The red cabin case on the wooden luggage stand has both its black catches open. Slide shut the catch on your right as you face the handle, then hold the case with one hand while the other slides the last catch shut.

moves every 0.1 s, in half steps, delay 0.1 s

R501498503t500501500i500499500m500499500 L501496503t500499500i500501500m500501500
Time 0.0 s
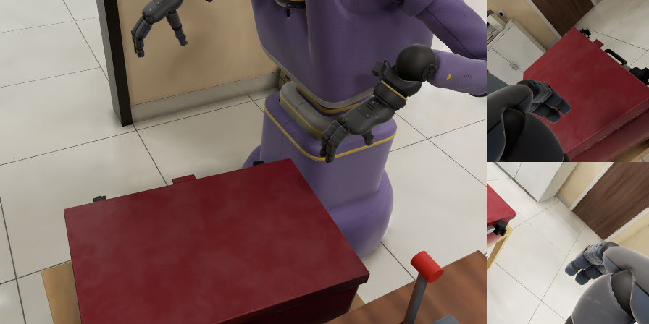C541 R460631494500600500411500454083t517489604i526592607m507592607e461608575 L559652437500600500589500545082t517511604i526408607m507408607e645629477

R503502497497494501500t500511501i500488500m500488500 L483496500t500489501i500512500m500512500
R508510490494486506500 L455498501498502499500
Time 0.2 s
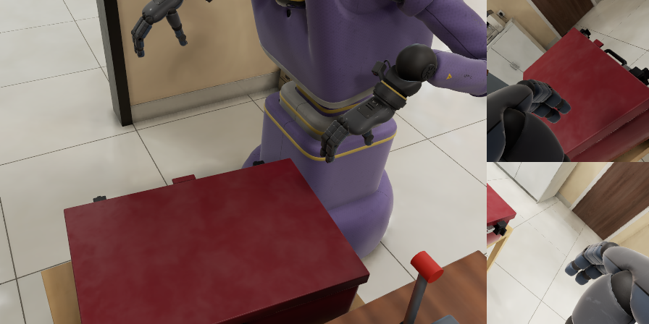C541 R460631493499600500411499454083t517490604i526591607m507591607e461608575 L559652437500600500589500545082t517510604i526409607m507409607e645629477

R512520483490480509500t500515501i500489500m500489500 L429498498496502499500t500485501i500512500m500512500
R517528476488474511500t500513500i500489500m500489500 L408496497496502499500t500494500
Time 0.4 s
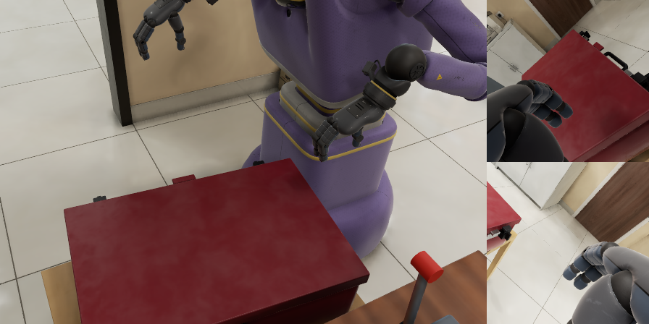C541 R461633492497600497414496448068t517499605i526582607m507582607e461610576 L552652437500600499590500544067t517501605i526418607m507418607e642630472

R518530472488470511500t500513500i500488500m500488500 L399496499496502499500t500488501i500507500m500504500
R517530474488470511500t500512500i500488500m500488500 L398498500496502499500t500496500m500505500
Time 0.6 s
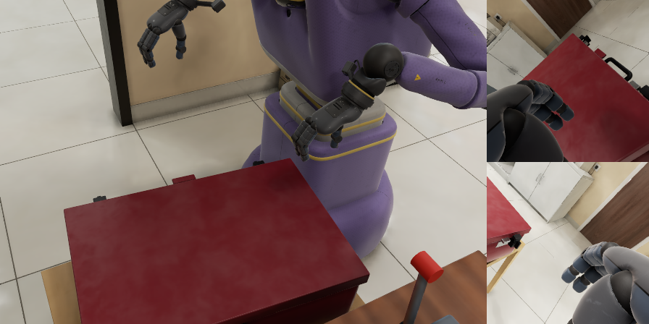C541 R463636488493599492421490440054t517506606i526576607m507576607e462612577 L541652436501600498590500544059t517496606i526422607m507422607e636629461

R517528476488472511500t500505500i500490500m500490500 L404496501497502501500t500498500i500502500m500501500
R516526478488474511500t500503500i500495500m500495500 L415496500497502501500t501486499i500510499m500505500
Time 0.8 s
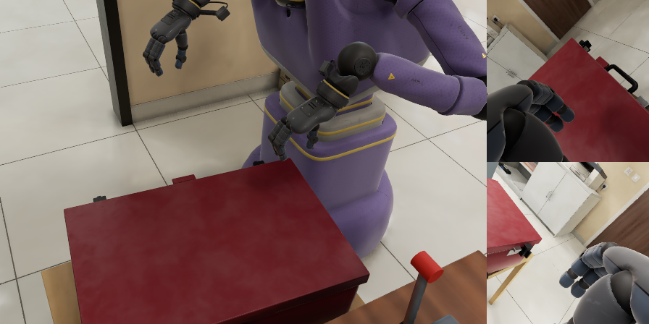C541 R464640485490599487429484432040t517513606i526569607m507569607e462614578 L530652435502600497590500543051t517492606i526425607m507425607e626627450

R515522480490476509500t500502500i500497500m500497500 L423496501497504501500t500499500i500502500m500501500
R514522479490478509500t500501500i500498500 L423498501498504499500t500488499i500510499m500506500e413524476
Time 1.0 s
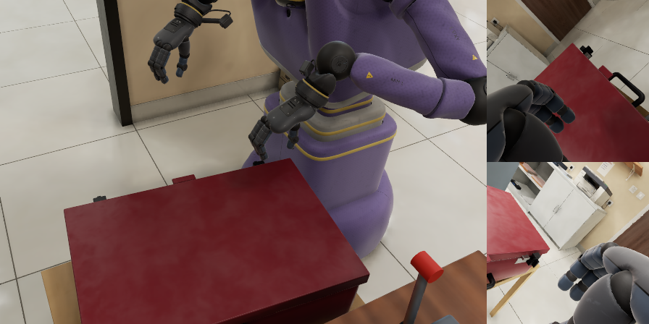C541 R466643482488598481436478426036t517514606i526565607m507565607e462616579 L522652435502600496590500543044t517487606i526427607m507427607e618625442

R514522479488478509500t501509499i500492498m500495499 L422498500498502499500t499507500i500499500m500499500e403546494
R514526477488474509500t500502499i500497499m500498499 L415496502497502501500e397546502
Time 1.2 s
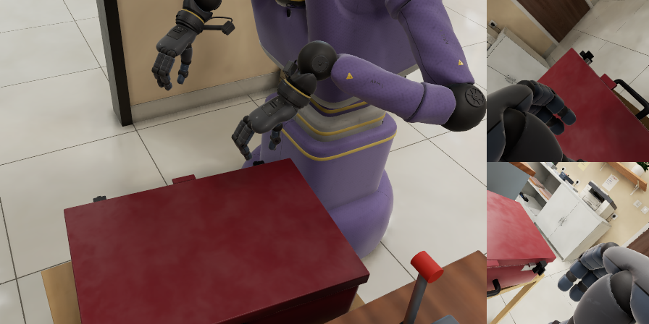C541 R467645480486596477444473422034t517515606i526564607m507564607e463618580 L513652434503600495591500542039t517485606i526430607m507430607e609627439

R515530476488472511500t500501500i500501500m500501500 L406496501496504501500
R517528474487470512500e506510502 L400494501496504499500i500498500m500498500
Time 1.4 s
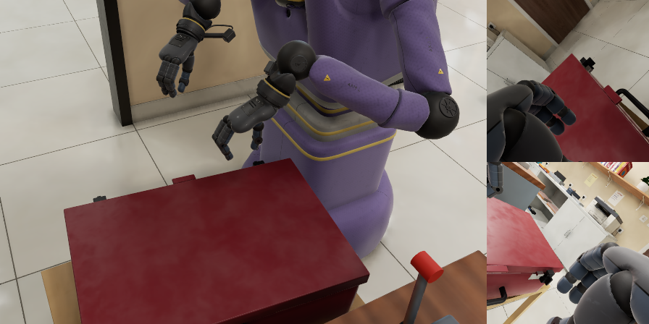C541 R469649476485595472453468418027t517519605i526561606m507561606e463620581 L504652434503600494591500542046t516490606i526428607m507428607e598632439

R517530474487470512500t500498501e506508500 L398494500496502499500
R516528474488470511500 L398496500496502501500
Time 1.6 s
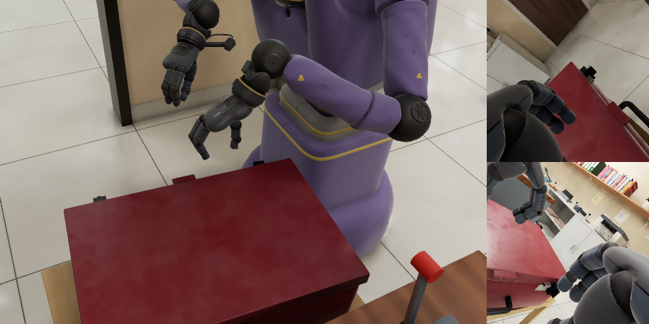C541 R471652473484593465465462414031t517517605i526564606m507564606e464621581 L492652433504600493591500541049t516492606i526427607m507427607e585634439

R517530474488470511500 L400496501496504501500
R517528474485470512500 L400496501496504499500
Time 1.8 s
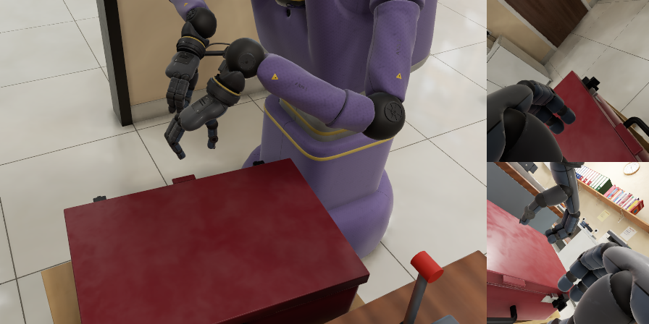C541 R472656470485590460476457413032t517516606i526564607m507564607e465622581 L481652433504600491592500540049t516492606i526427607m507427607e573635441

R515526476485470512500 L399496499494502498500
R515528476488470511500 L401496499494502500500
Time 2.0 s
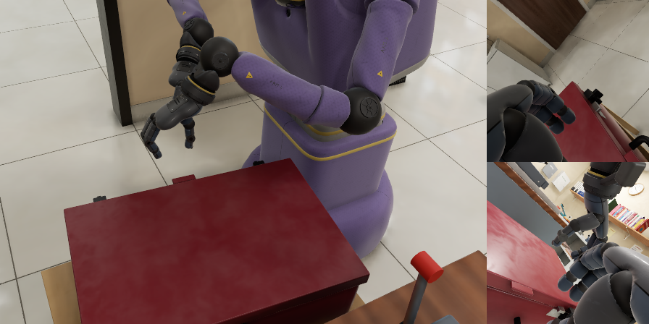C541 R474659467486587453489452413033t517516606i526564607m507564607e466624581 L470652432505599490592499539049t516492606i526427607m507427607e562634443

R515526476488470511500 L401496499496502501500
R514524477487470512500 L403498500496502499500
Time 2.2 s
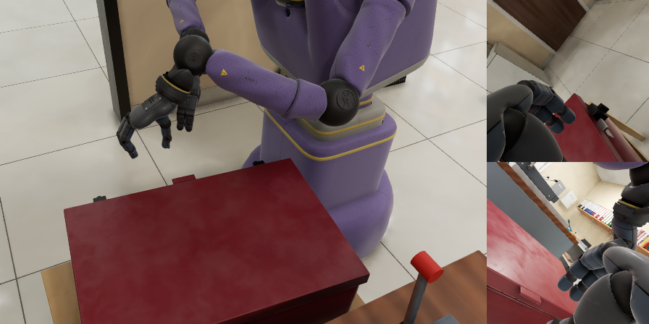C541 R476663464488585448501448415033t517516606i526564607m507564607e467625579 L458652432505599488592500538049t516492606i526427607m507427607e552632446

R513522481487472512500 L406498501496502499500
R512520483488474511500 L413498499496502501500
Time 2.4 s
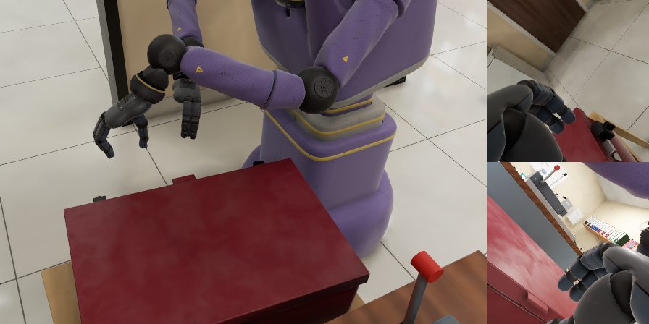C541 R477666461490581443513444418033t517516606i526564607m507564607e469625577 L447652431506599487593499537049t516492606i526427607m507427607e541628450

R512516485488476509500 L424498499496504501500
R508510490492480506500 L442498501
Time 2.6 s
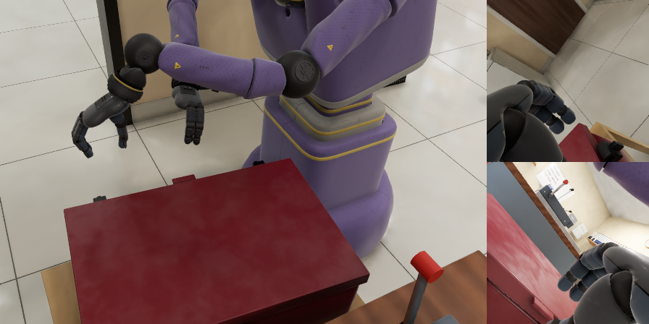C541 R478668459493579438523441422033t517516606i526564607m507564607e471625574 L438652431507599485593499537049t516492606i526427607m507427607e532622455

R503504497497490503500 L472496501497500501500
R502498501 L496496501
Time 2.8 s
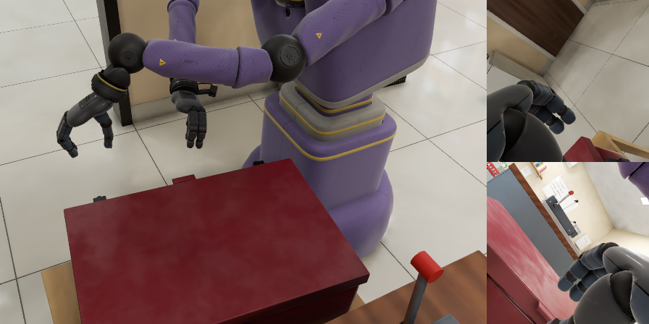C541 R479669457496577436529440426033t517516606i526564607m507564607e473625572 L432652430507599484593499536049t516492606i526427607m507427607e525616459

L504498501
hold
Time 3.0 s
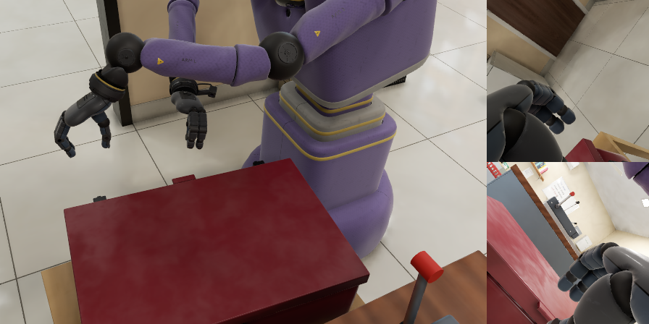C541 R479669457496577436529440426033t517516606i526564607m507564607e473625571 L432652430506598484593500536049t516492606i526427607m507427607e524615460

hold
hold
R501494503 L505494504
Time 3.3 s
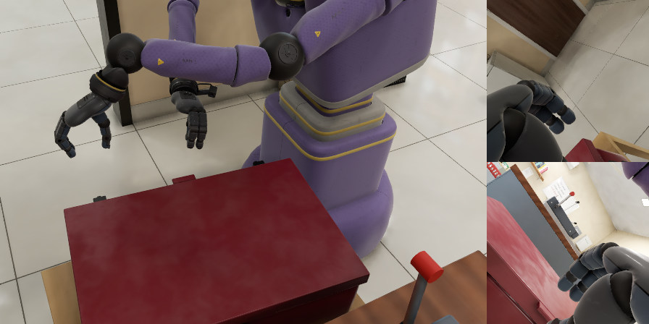C541 R479669457495577436529440426033t517516606i526564607m507564607e473625572 L432652430506598484593500536049t516492606i526427607m507427607e524615460

L507494505
L505494504
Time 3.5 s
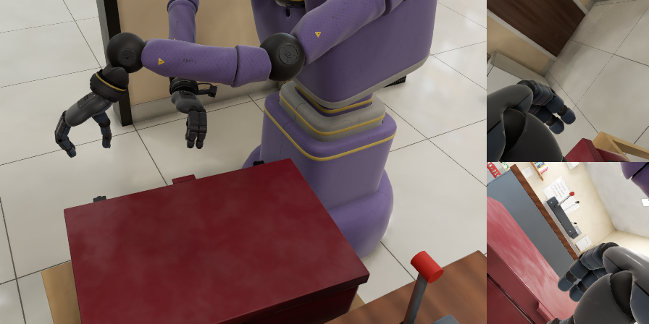C541 R479669457495577436529440426033t517516606i526564607m507564607e473625572 L432652430506598484593500536049t516492606i526427607m507427607e525616459

R503496503
hold
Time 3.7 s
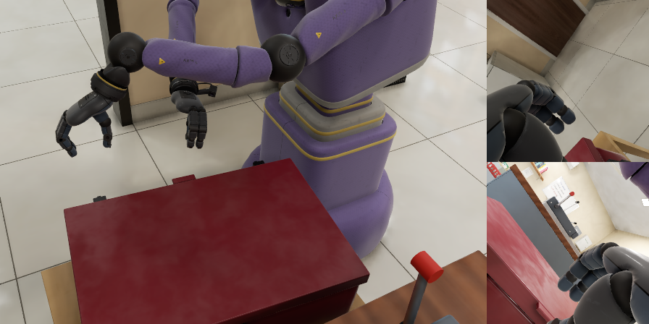C541 R479669457495577436529440426033t517516606i526564607m507564607e473625572 L432652430506598484593500536049t516492606i526427607m507427607e525616459

hold
R501502503 L503502503
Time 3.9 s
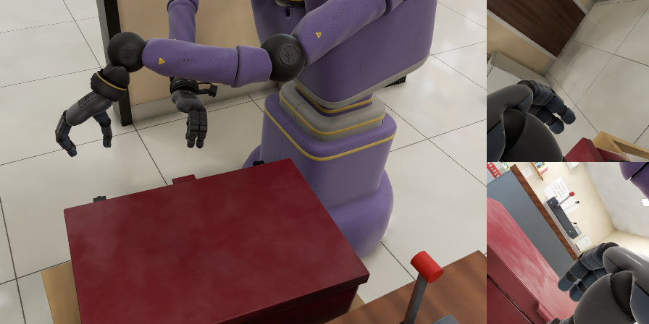C541 R479669457495577436529440426033t517516606i526564607m507564607e472625572 L432652430506598484593500536049t516492606i526427607m507427607e525616459

R501516503e497520497 L501516503e492522504
R501532503e488540498 L501536503501500498500e489550502
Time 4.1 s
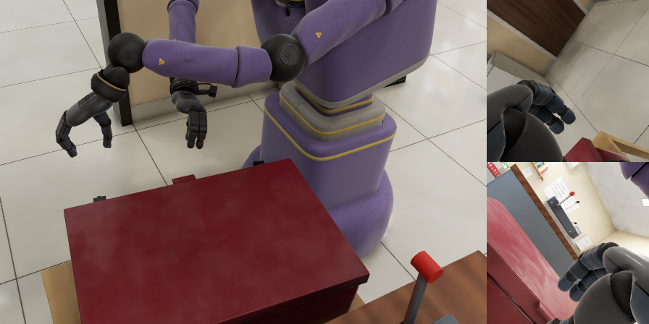C541 R479670458495577436529440426033t517516606i526564607m507564607e473625572 L432653430506598484593500536049t516492606i526427607m507427607e525616459

R497548501501500498500e484552498 L502552501e489568502
R497548501e488556498 L500550500e491570501
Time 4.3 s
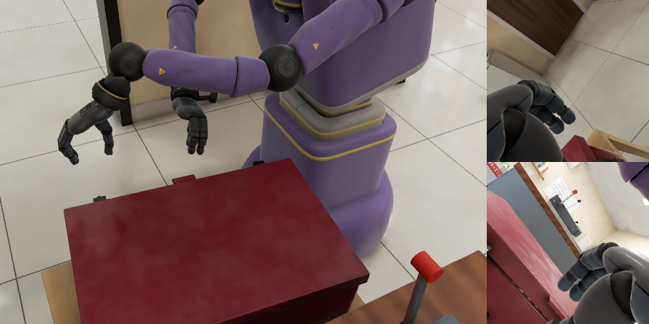C541 R479675458496577436529440425033t517516606i526564607m507564607e471629572 L432659431507599484593499536049t516492606i526427607m507427607e524622459

R504542501e485554499 L504542501e492564499
R503536503e483548500 L503532503e492560497
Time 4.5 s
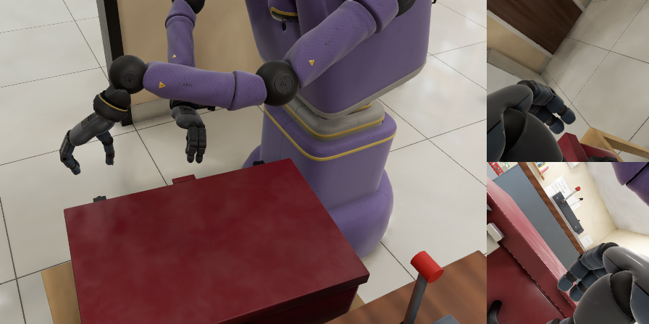C541 R479681458496577437529440425033t517516606i526564607m507564607e470636572 L432665430507599484593499536049t516492606i526427607m507427607e524630459

R501532503e483546500 L504530501e492558497
R501528503e482546502 L504528501e491556497
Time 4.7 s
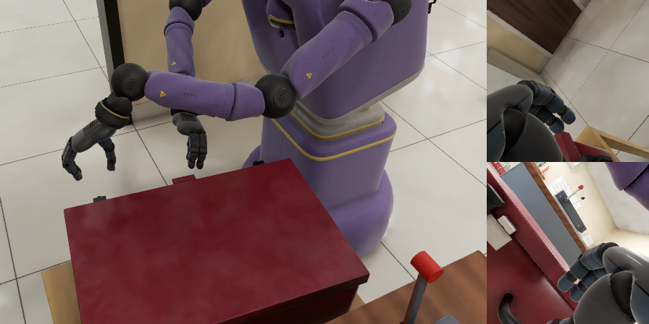C541 R479685458496577436529440425033t517516606i526564607m507564607e468641572 L432669431507599484593499536049t516492606i526427607m507427607e523637459

R501516503499500502500e478542503 L504514501e489552496
R501502503 L502496501499500502500e491528501
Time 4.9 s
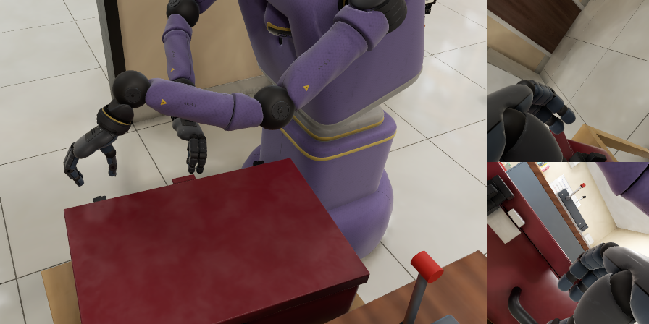C541 R479688458496577436529440425033t517516606i526564607m507564607e466647573 L433672430507598484593499536049t516492606i526427607m507427607e523644458

R502494501 L501490503
hold
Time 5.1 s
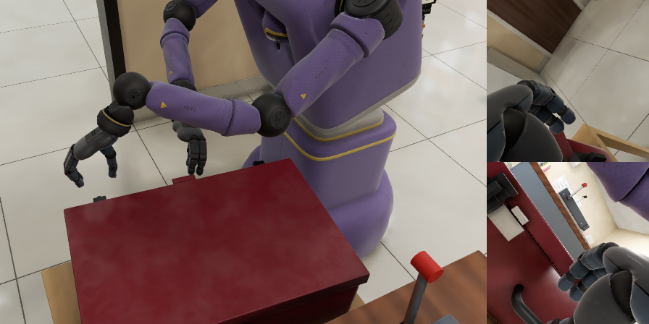C541 R479688457495577436529440426033t517516606i526564607m507564607e464650573 L432671430506599484593500536049t516492606i526427607m507427607e522649458

R503500503
hold
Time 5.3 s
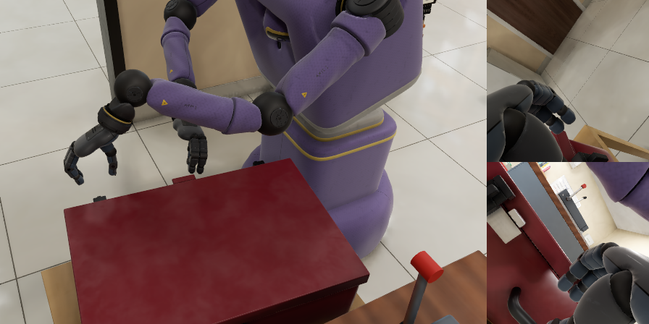C541 R479688457495577436529440426033t517516606i526564607m507564607e464649573 L433671430506599484593500536049t516492606i526427607m507427607e522648458

R500502500 L501500503
R500514494 L502502501
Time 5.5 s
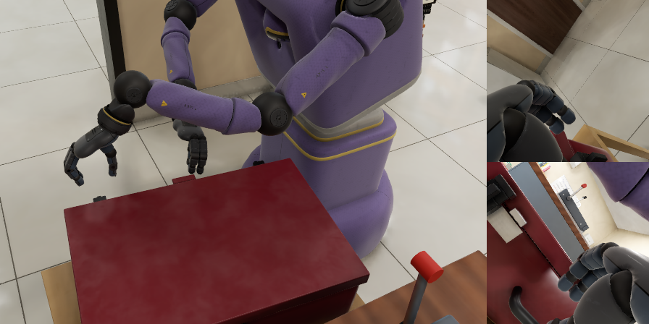C541 R479688457495577436529440426033t517516606i526564607m507564607e464649573 L433671430506599484593500536049t516492606i526427607m507427607e522648458

R500526487 L503508499
R498536480 L506514496
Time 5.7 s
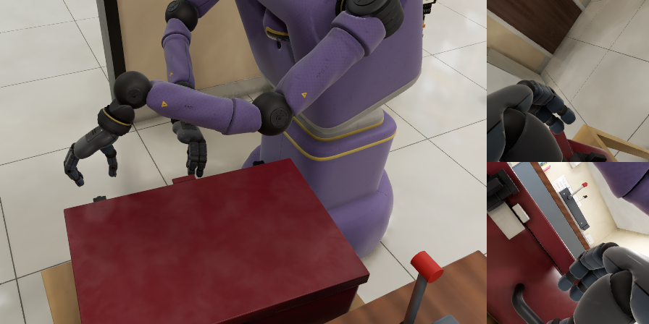C541 R479691456495577436529440425033t517516606i526564607m507564607e465650572 L433672430506599484593500536049t516492606i526427607m507427607e522648458

R498540476498498499500t500503500i500499500m500499500 L506516494500498500500
R500536475t500508499i500495499m500497500 L506518494
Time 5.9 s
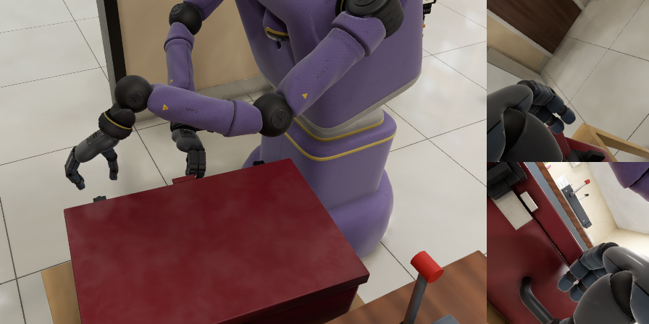C541 R478695454496577436529440426033t517516606i526564607m507564607e468650569 L433674430506599484593500536049t516492606i526427607m507427607e523649458

R500528477t500506500i500495500m500495500 L506520494
R500522483t500505500i500495500m500495500 L506520494
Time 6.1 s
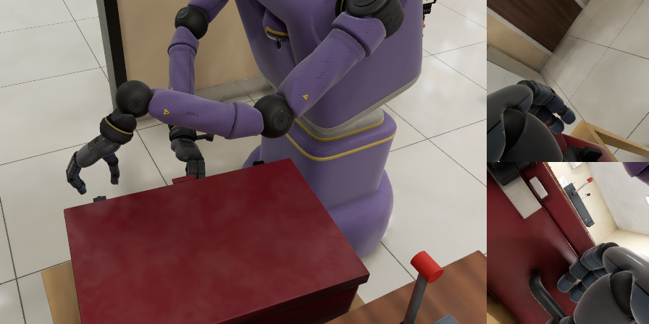C541 R478699451497576436530439426027t517520606i526562606m507562606e472650564 L433676429506599484593500537049t516492606i526427607m507427607e524650458

R500514489t500503500i500495500m500495500 L504520495
R501504496t500503500i500495500m500495500 L503518497
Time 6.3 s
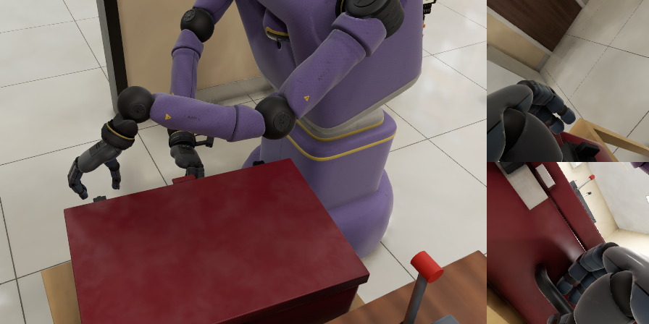C541 R478702449497576436530439426021t517523606i526559607m507559607e477650560 L434679428506599484593500537049t516492606i526427607m507427607e524651458

Rt500504500i500495500m500495500 L504516499
Rt500504500i500495500m500495500 L504516499
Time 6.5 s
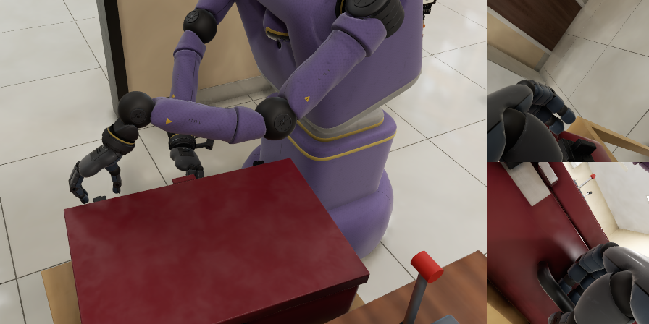C541 R478702448496576436530439426017t517524606i526556606m507556606e479650558 L434681427506599484593500537049t516492606i526427607m507427607e525651458

Rt500504500i500495500m500501500 L503516497
Rt499505500i500495500m500501500 L503516499
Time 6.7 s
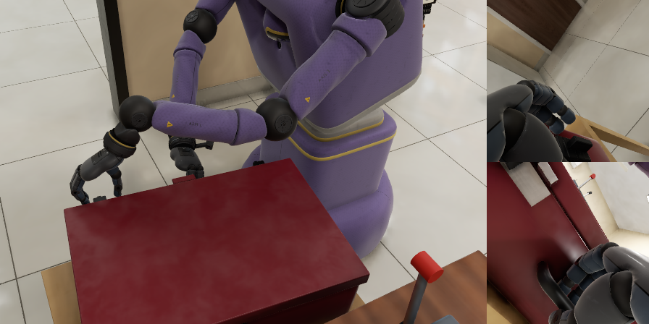C541 R478702448496576436530439426012t517527606i526554607m507554607e479650558 L434684427506599484593500537049t516492606i526427607m507427607e525652458

Rt499505500i500494500 L503514499
Rt499500500 L504512501
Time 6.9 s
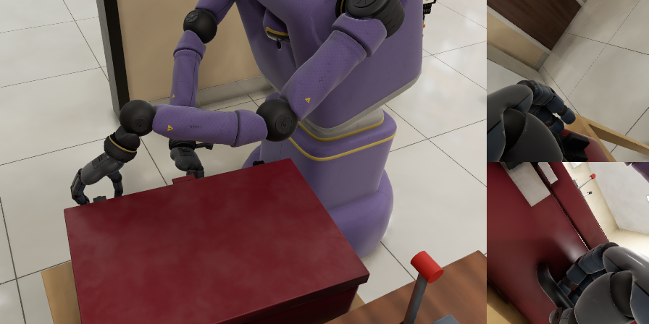C541 R478702448496576436530439426011t517528606i526554607m507554607e479650558 L435686427506599484593500537049t516492606i526427607m507427607e525652459

L508508503
R499496504t500499499i500493499 L517504506
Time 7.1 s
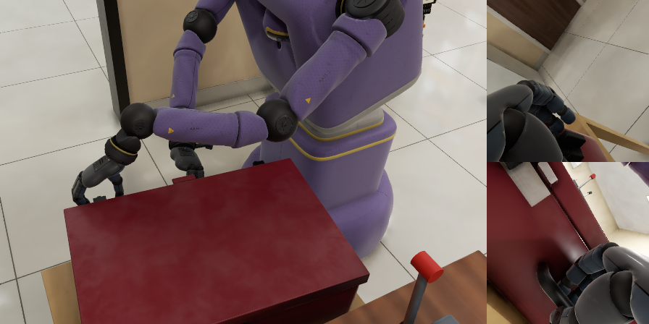C541 R478702448496576436530439426011t517528606i526554607m507554607e479650558 L435687427506599484593500537049t516492606i526427607m507427607e526653459

R497498503 L526500509
R497498503i500495499 L528498510
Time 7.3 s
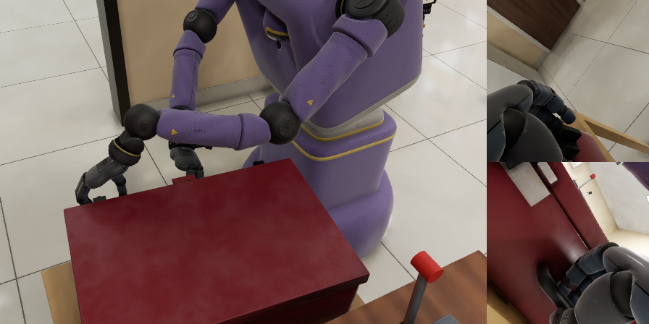C541 R478702448497576436530439426011t517527606i526554607m507554607e479650558 L437688427506599484593500537050t516492606i526427607m507427607e527654459

R497496503t501513496i500490496m500494498 L530498511
R497496503t503526489i500481491m500489495 L532498511501498498500m500506500
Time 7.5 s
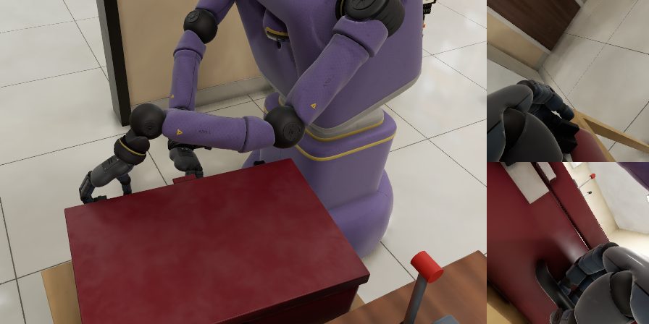C541 R477702448497576436530439426011t517527605i526554607m507554607e479649557 L439688428506599484593501536056t516492606i526421607m507421607e530657458

R495496502t505536481i500474485m500484493 L535498510m500509500
L535500510m500510500
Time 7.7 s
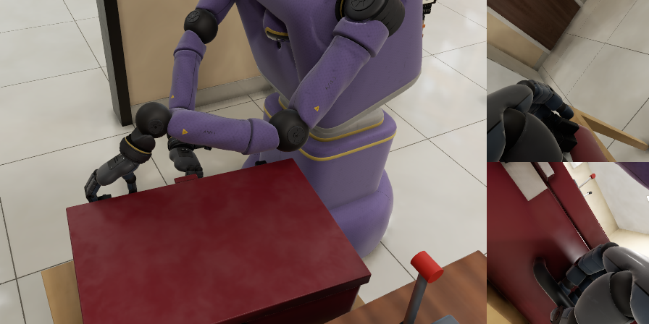C541 R478703447497576436530439426007t518530605i526552607m507552607e479649557 L442688429506599484593500536057t516492606i526420607m507420607e533659458

R490494503 L535500510m500512499
L533498507m500513499
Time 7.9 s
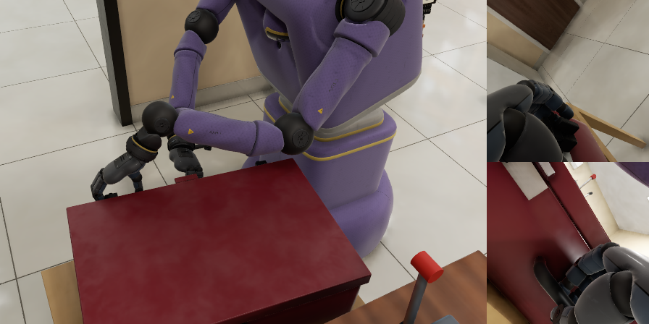C541 R478703447497576436530439427005t518531605i526552606m507552607e480649557 L445688431506599484593501536057t516493606i526420607m507420607e535661458

R489494502 L528498505m500514499
L518500504m500515499
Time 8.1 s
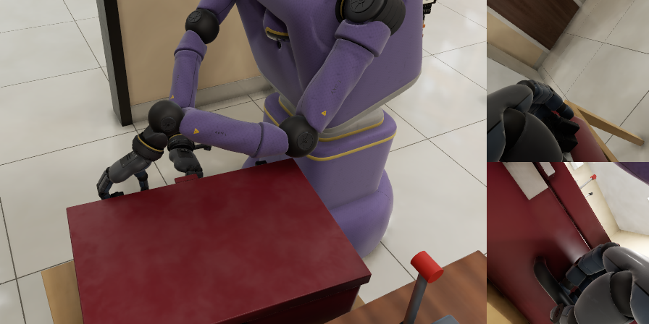C541 R478703447497576435531439427005t518531605i526551606m507551606e480649556 L447688431506599484593500536056t516493606i526421607m507421607e538662458

Lm500516499
Lm500517498
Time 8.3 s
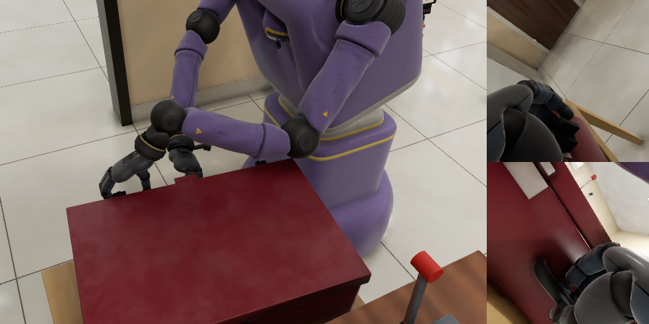C541 R477703447497576435531439427004t519531605i526551606m507551606e481649556 L448688432506599484593501536056t516493606i526421607m507421607e539663458

Lm500518498
Rt502533481i500477486m500487494 Lm500519498
Lm500520497
Lm500521497
Lm500521497
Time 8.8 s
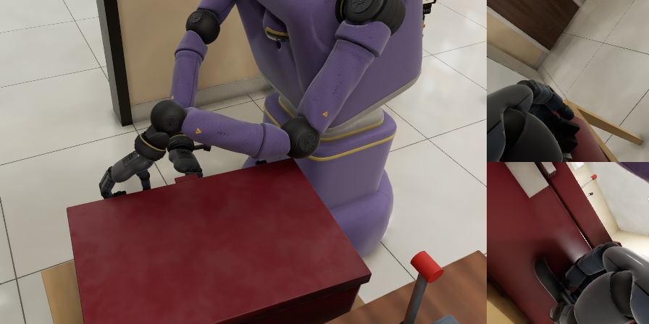C541 R477703447497576436531439427003t519532605i526551606m507551606e481649556 L448688432506599484593501536055t516493606i526422607m507422607e539663458

Rt501531482 Lm500522497
R490488505500504500500 Lm500522496
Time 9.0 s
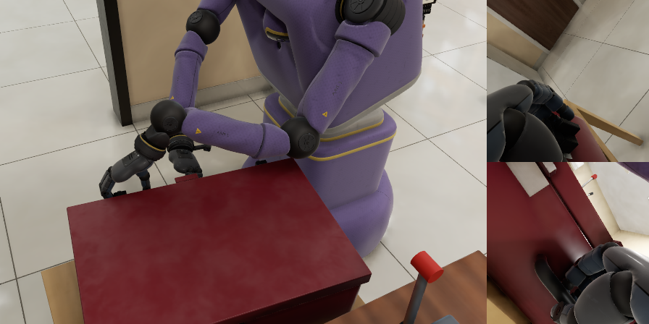C541 R477703447497576436531439427002t519533604i526551606m507551606e481649556 L448688432505599484593501536054t516493606i526423607m507423607e539663458

R494490504 L501494498m500522496
R499492502 L487488495m500522496
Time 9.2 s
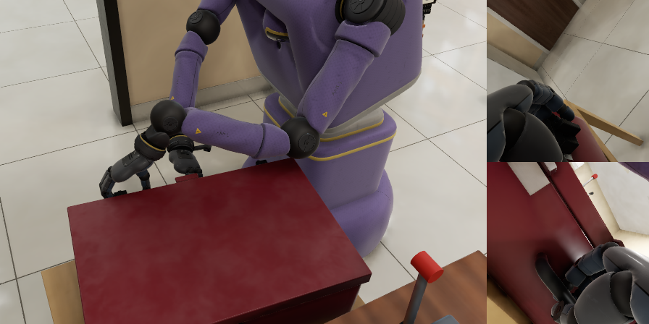C541 R477704447497577436531440427001t519533604i526550606m507550606e481649556 L448688432505599484593501536053t516493606i526424607m507424607e539663458

R499492502t500529484 L487466500498500495500m500521496
R501488503 L498440512496506492500
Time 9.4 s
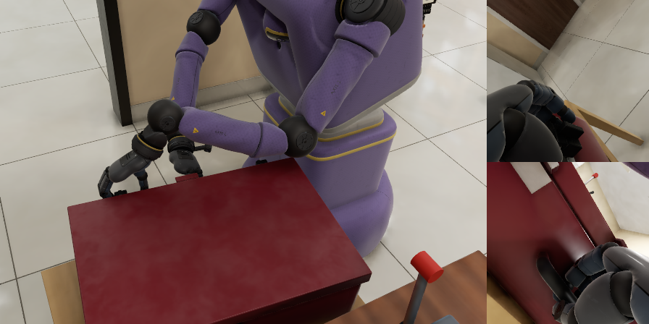C541 R477704447496577436531440426000t519535603i526549606m507549606e482649555 L446687431506599484593500536047t516493606i526430606m507430606e537662458

L512428519496516488500m500513497
L526426524496522482500m500512497
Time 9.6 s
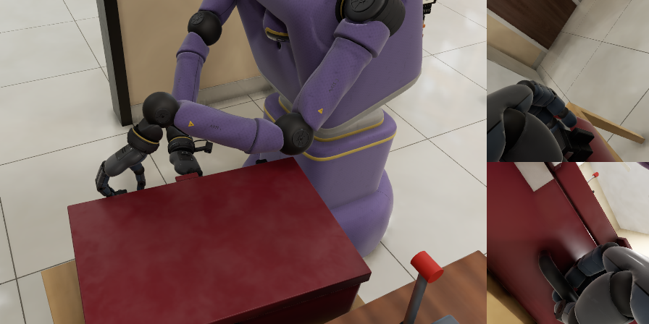C541 R478705447496577436531440426000t518538603i526546604m507546604e482649555 L446682432509598483594497534044t516493606i526433606m507433606e535659457

L537432528495526477500m500502500
L547440529493528477500m500494501
